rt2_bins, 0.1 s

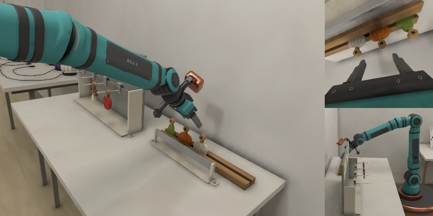R 754 -146 890, 61 -26 -75, 44 90 4, 76. Camera -36 -448 1271, 81 45 -38, 50 -86 7

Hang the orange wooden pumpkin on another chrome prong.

0 129 132 126 125 127 133 79
